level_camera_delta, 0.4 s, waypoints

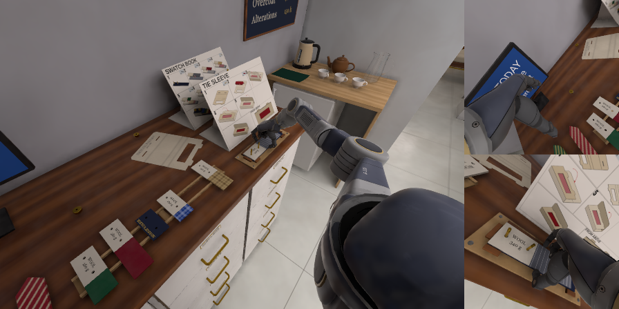R 138 572 678, 0 100 0, -77 0 63, 38, tips 15 11 115, 15 83 114, 6 45 65, -9 41 58, -22 41 53. L -477 230 214, 0 100 0, 52 0 -86, 96, tips 15 12 123, 21 -106 124, 4 -106 125, -13 -107 122, -28 -104 102. Base. Head -31 43. Camera 592, 0 69 73, 100 0 0

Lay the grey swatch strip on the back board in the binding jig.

R500499500501500500503t500498502i500503504m500499505r500500504l501498503 L500500500500500500500 B500500500
